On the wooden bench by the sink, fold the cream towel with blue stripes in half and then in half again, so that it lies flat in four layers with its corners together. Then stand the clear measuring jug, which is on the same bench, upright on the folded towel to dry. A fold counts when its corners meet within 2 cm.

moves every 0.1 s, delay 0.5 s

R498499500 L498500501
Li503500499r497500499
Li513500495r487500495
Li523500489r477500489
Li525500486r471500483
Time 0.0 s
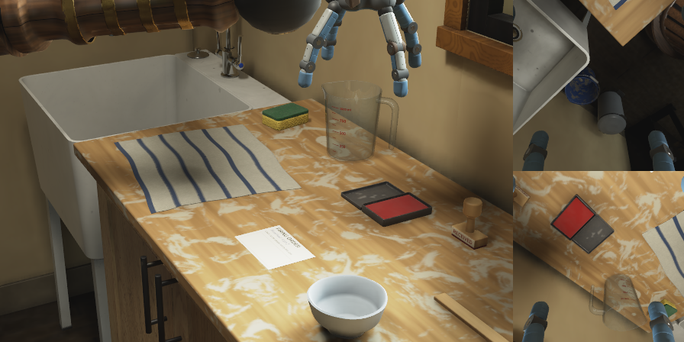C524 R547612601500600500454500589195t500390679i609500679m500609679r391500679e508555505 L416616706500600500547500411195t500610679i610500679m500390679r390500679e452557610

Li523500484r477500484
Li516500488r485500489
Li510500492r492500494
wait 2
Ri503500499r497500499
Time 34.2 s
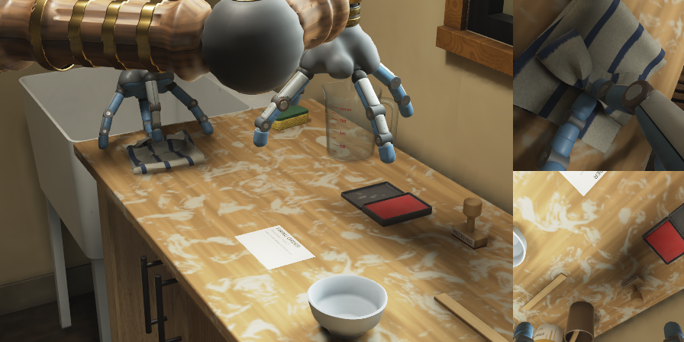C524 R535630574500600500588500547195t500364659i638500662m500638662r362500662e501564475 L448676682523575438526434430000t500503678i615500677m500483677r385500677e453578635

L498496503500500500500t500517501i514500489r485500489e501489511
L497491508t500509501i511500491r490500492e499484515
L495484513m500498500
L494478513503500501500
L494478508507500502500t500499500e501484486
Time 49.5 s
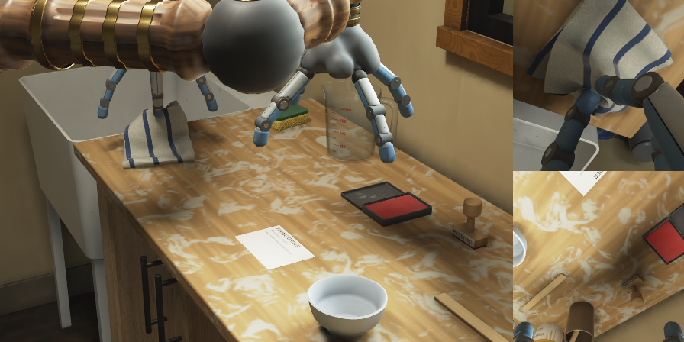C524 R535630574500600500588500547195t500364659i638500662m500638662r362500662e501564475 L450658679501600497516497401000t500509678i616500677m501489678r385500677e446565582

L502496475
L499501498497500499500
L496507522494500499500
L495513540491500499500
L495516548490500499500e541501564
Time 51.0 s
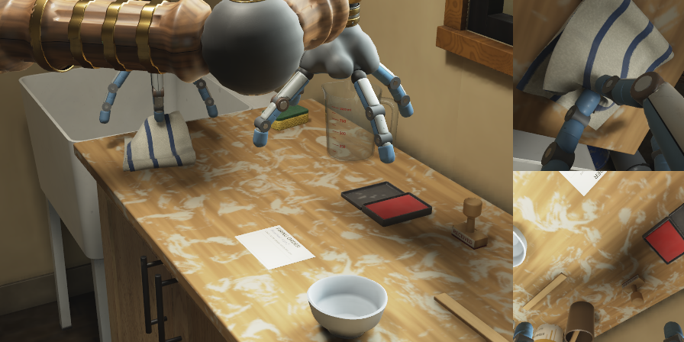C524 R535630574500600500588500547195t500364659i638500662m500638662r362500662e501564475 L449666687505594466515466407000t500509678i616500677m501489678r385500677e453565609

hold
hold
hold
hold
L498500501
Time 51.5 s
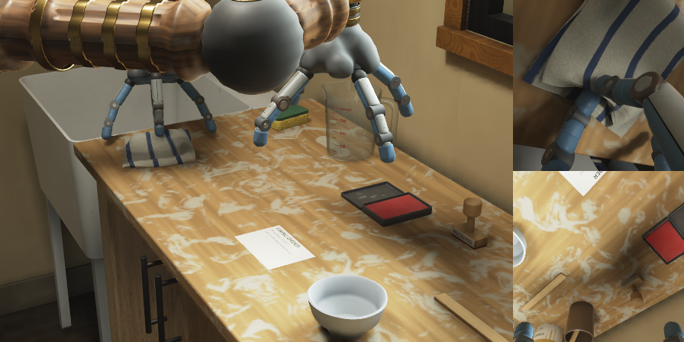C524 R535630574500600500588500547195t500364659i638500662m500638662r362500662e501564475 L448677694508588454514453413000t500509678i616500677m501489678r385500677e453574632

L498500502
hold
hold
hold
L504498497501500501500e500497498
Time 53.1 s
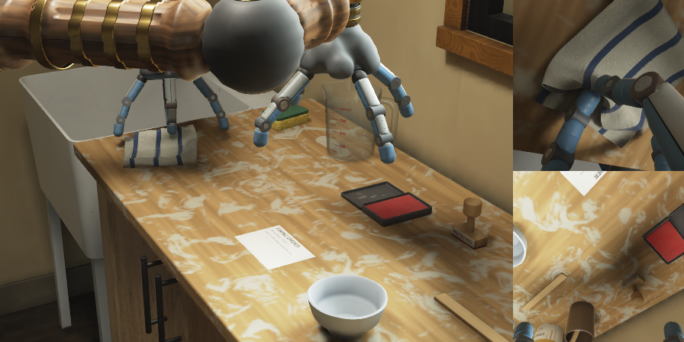C524 R535630574500600500588500547195t500364659i638500662m500638662r362500662e501563475 L456674691506592462515462409000t500509678i616500677m501489678r385500677e454571621

L488500506498500500500e501501513
L490500506e500500512
L493500504499500500500
hold
hold
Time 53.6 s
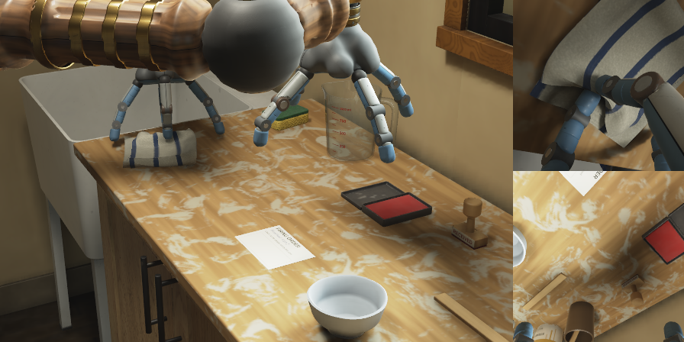C524 R535630574500600500588500547195t500364659i638500662m500638662r362500662e501563475 L452678693506592462515461409000t500509678i616500677m501489678r385500677e453574623

hold
L499499500
hold
L499499500
hold
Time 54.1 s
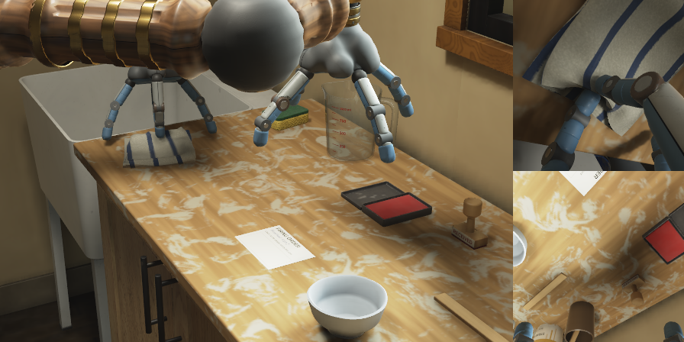C524 R535630574500600500588500547195t500364659i638500662m500638662r362500662e501563475 L448678695506591460515459410000t500509678i616500677m501489678r385500677e453574627

hold
L498491497
L497482493
L495477490
L493478490500501499500
L486485492
L482493494e500494498
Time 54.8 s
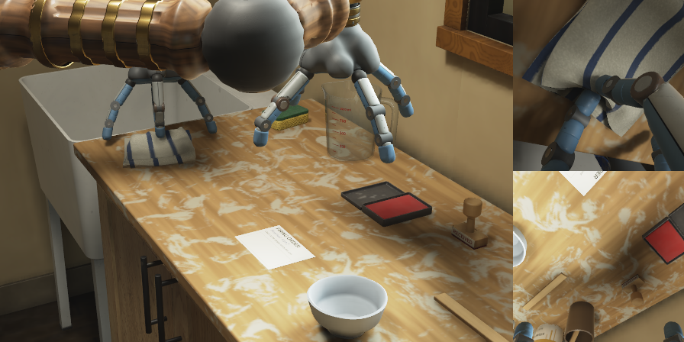C524 R535630574500600500588500547195t500364659i638500662m500638662r362500662e501563475 L448677694506591460515459410000t500509678i616500677m501489678r385500677e453574627

L487498497e500498501
L495499500e500502501
Le500503501
hold
hold
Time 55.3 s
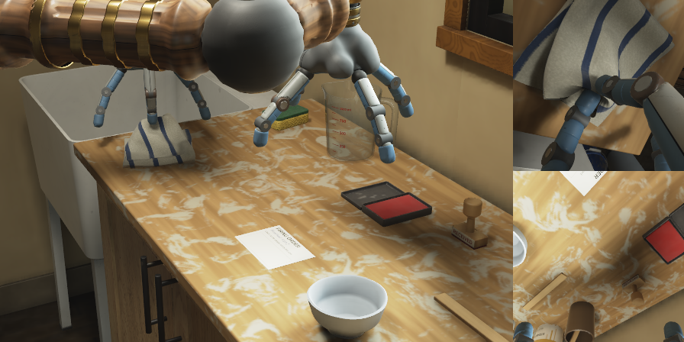C524 R535630574500600500588500547195t500364659i638500662m500638662r362500662e501563475 L444668689507591460514460410000t500509678i616500677m500489678r385500677e454568621

hold
hold
L496504503499499500500
L495508505497499500500
L498508507496500500500
L503507507496500500500
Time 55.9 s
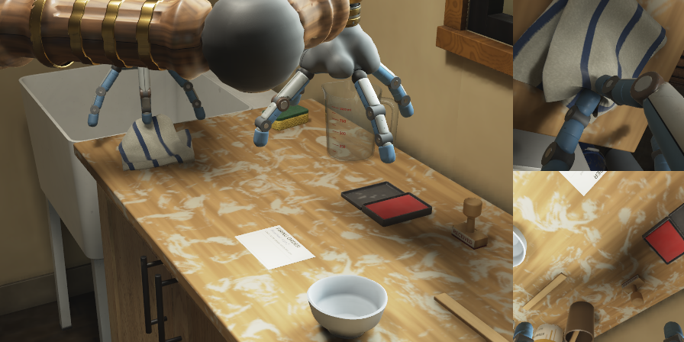C524 R535630574500600500588500547195t500364659i638500662m500638662r362500662e501563475 L442667688507591460514459410000t500509678i616500677m500489678r385500677e454567620

L507506506496500499500
L510505504495500499500
L511505504496500499500
L510506504496500499500e500501515
Re502502503 L510506504496500499500
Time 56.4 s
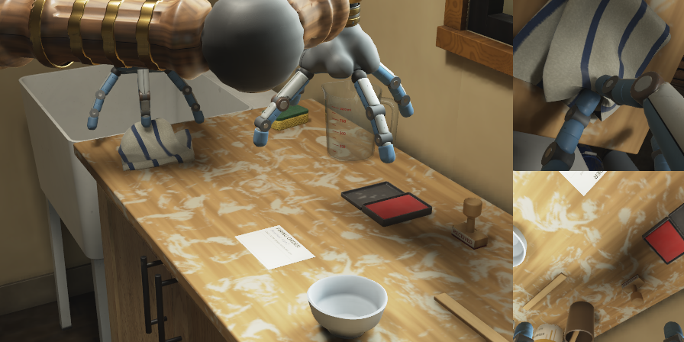C524 R535630574500600500588500547195t500364659i638500662m500638662r362500662e501563475 L442670690507589456515455412000t500509678i616500677m500489678r385500677e454569625

L509506505496500499500e499505514
L507508505496500499500
L503511503496500499500
L501504502497499499500
hold
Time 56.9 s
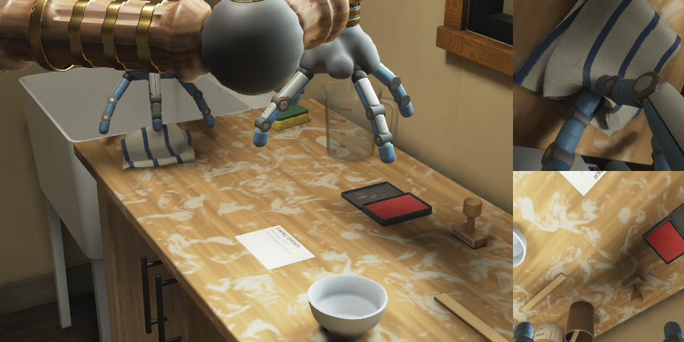C524 R535631574500600500588500547195t500364659i638500662m500638662r362500662e501564475 L448674693508585449514448416000t500509678i616500677m501489678r385500677e453571633

hold
L499500500
R499499503t500503503i496500502m500497502r504500502
R502499518501503499500t500508508i490500505m500490505r510500505 L499499502t500493495i508500496m499513491r492500496
R504498535502506498500t500511510i487500507m500487508r513500507e513499531 L499497503t500504499i517500491m499500497r483500491
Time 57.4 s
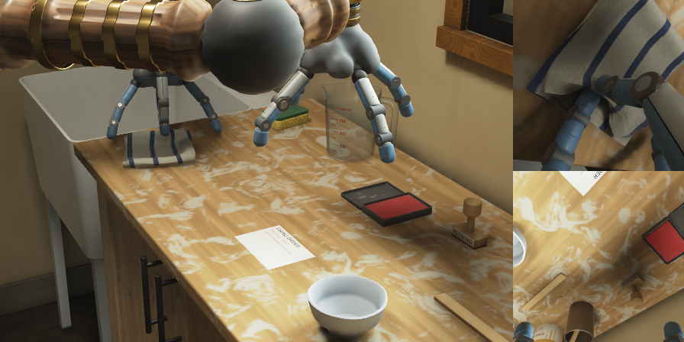C524 R535630574500600500588500547195t500364659i638500662m500638662r362500662e501564475 L451677694509582443514442419000t500509678i616500677m501490678r385500677e452574640

R506497547502507498500t500503503i501500499m499500500r499500499e515497539 L499496503t500512501i523500487m500490501r474500484
R507497552502507498500t500503500i495500502m500495502r505500502 L498496502t500513502i520500487m500488502r482500489
R507498553503508498500t500501501i496500503m500495503r505500503 L498496502i514500489m500488503r486500489
R507497553503508497500t500504503i497500501m500498500r503500501 L498496502i509500492m500495501r492500493
R508497552503508497500t500502503i496500503m500497503r504500503e509499547 L498495503
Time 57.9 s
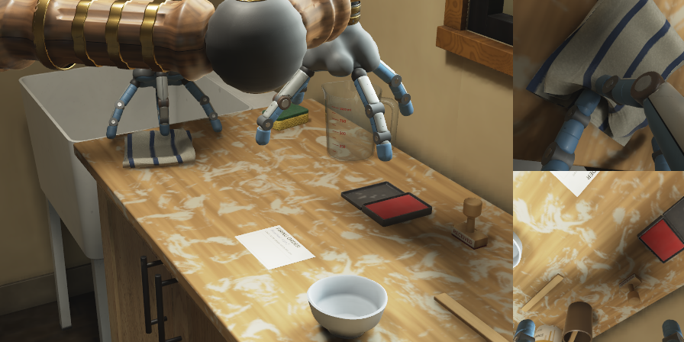C524 R536630579500600501590499544195t500368664i632500665m500632665r368500665e502564477 L451677694509582443514443419000t500509678i619500675m500490678r381500675e452574641

R507497553504508497500t500502501i495500503m500495503r504500503e507499547 L498494505
R507497553504508497500t500506503i486500507m500486507r514500507e505502548 L498493508t500499500
R508499553504508497500t500501500i498500501m500497501r502500501e503504549 L498492509
R508501553503509496500t500506503i492500503m500492504r508500503e500504549 L498491510
R508502552503509496500t500498500i506500497m500507497r494500497e498502552 L497489510
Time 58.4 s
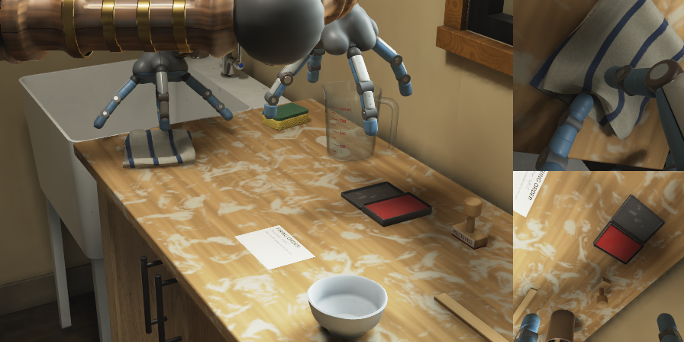C524 R539630605503600504595496532195t500373668i626500669m500626669r374500668e508564501 L451675695509582443514443419024t500522679i643500660m500478679r358500660e452573641

R508505552503506497500t500498500e496505553 L496486512501500500500e500486512
R508506552503503498500e492506555 L496483513503500500500e498476515
R507509551502503498500 L496481513504501500500e498480510
R508511550502503498500e485509560 L496480512504501501500
R507511543501502498500 L496479512504500501500
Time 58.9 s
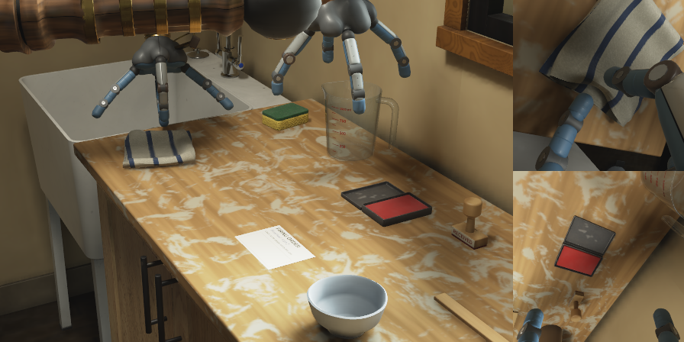C524 R543630637509599509599490514195t500379671i617500673m500617673r382500673e509563527 L450671700509582443514443419023t500521679i646500657m500478679r355500658e452571644

R505508533501502497500i501500500r499500500 L496480512504500500500
R502507518 L496490506503501500500
hold
hold
hold
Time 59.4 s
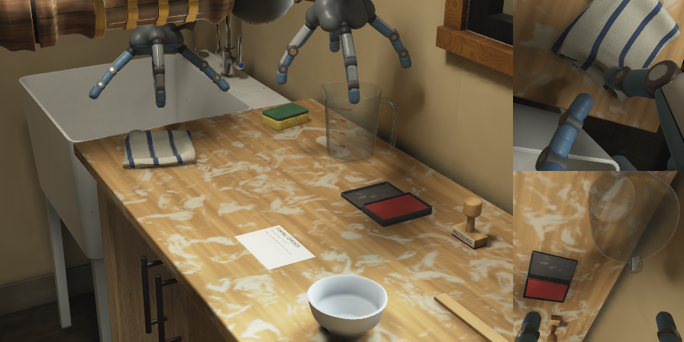C524 R546635666510599511599489506195t500376670i623500670m500624670r377500670e503566557 L448661707508585448514447416023t500521679i646500657m500478679r355500657e451561648

hold
hold
hold
R499499498 L500499499
hold
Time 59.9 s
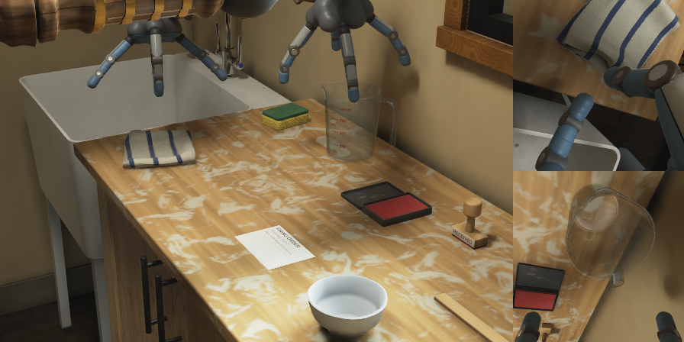C524 R547637673513599512599487505195t500376670i624500670m500624670r376500670e498567568 L447658710508587451513450414023t500521679i646500657m500478679r355500657e451558647

hold
hold
R500505500t500505503i496500503m500497503r504500503 L496498506497496503500
R502512501t500510506i491500506m500491506r509500506 L492498513494492506500
R502515502501500501500t500513508i487500508m500487508r513500508 L490499517493491507500e493504534
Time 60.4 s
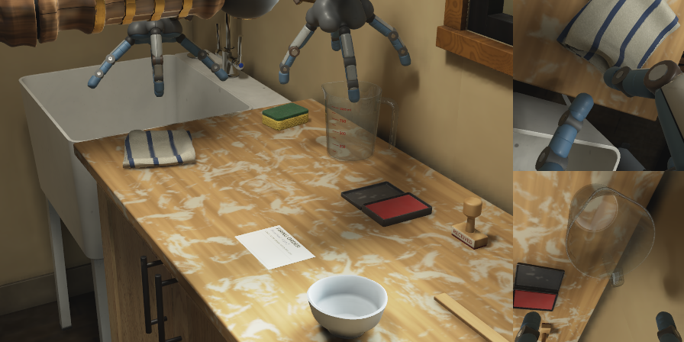C524 R547637673513598512599487505195t500376670i624500670m500624670r376500670e498567567 L447658710508587451513450414023t500521679i646500657m500478679r355500657e451558648

R502514503t500511506i486500507m500485507r514500507 L491499516493491507500e490496539
R501514502t500508503i487500504m500487504r513500504 L491498516493491507500e489500538
R501514501t500506501i488500502m500488502r512500502 L491498515493492507500e489506534
R503512500t500504500i488500500m500489500r511500500 L492497515494492507500e488503534
R503514500t500504500i489500500m500489500r511500500 L491498515494491507500e486501535
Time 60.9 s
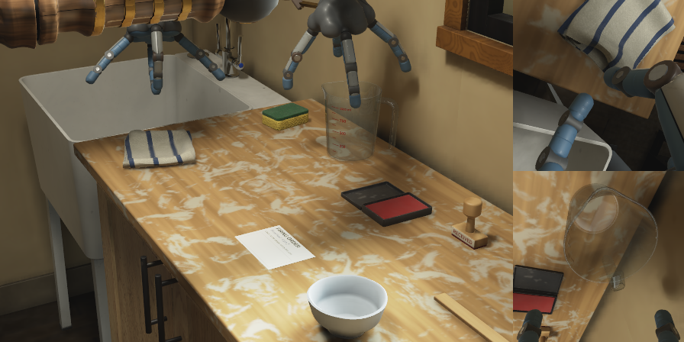C524 R548641673512598512599487505195t500382674i619500674m500619674r381500674e498569568 L445657714507584446523446419023t500521679i646500657m500478679r355500657e450560653

R502514500t500505500i496500500m500496500r504500500 L491498515493491507500e485505534
R501513500t500509500i496500500m500496500r504500500 L492498516493491506500e485509531
R502510500t500510500i497500500m500497500r503500500 L492498515494491506500e485511531
R502509499t500500501i495500501m500495501r505500501 L491498515494492507500e483509531
R501508499t500504501i486500501m500486501r514500501 L491499514493492507500e480507532
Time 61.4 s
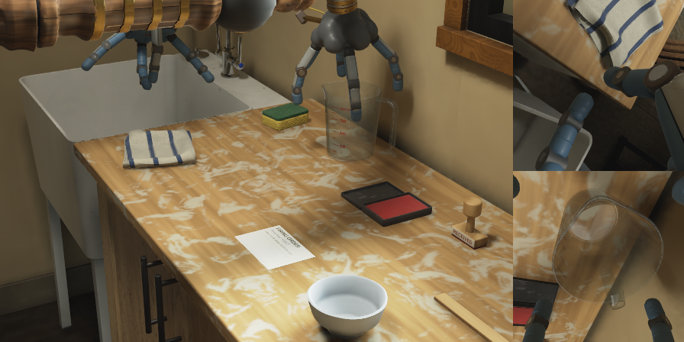C524 R550649675512599513599488504185t500395679i599500679m500599679r401500679e496574571 L440657722506577436543440432023t500521679i646500657m500478679r355500657e443559671

R501506499t500502500i499500500m500499500r501500500 L491498514493491507500e479509533
R500506499i502500499m500502499r498500499 L491498515493491506500e481512530
R501505499t500502499 L491498515494491506500e480515528
R501505499 L492499514494492506500e479514526
R500504498 L492499512495493506500e479511525
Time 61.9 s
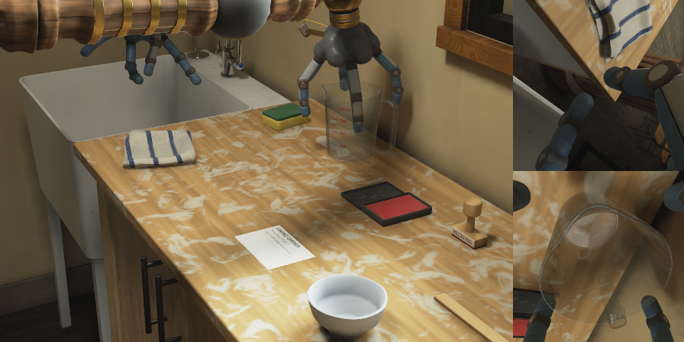C524 R552656676512599513599488504170t500403680i592500680m500592679r408500679e494577574 L435656731507568427561439449023t500521679i646500657m500478679r355500657e434561687

R500501498 L495498506497495503500e485505518
L498498500
hold
hold
hold
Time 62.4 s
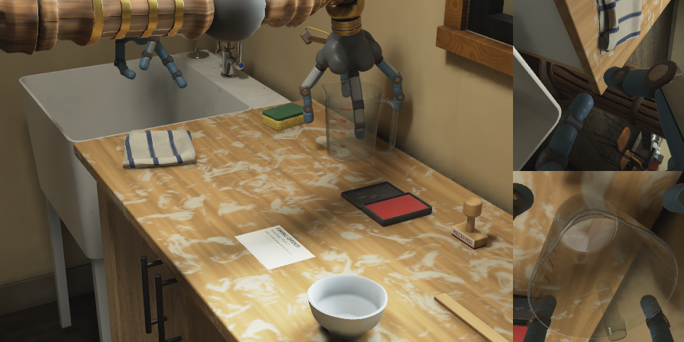C524 R553660677512599513599488504164t500408679i592500679m500592679r408500679e492579577 L431656739512559420575442468023t500521679i646500657m500478679r355500657e423566701

hold
R497498498
R497498497
hold
hold
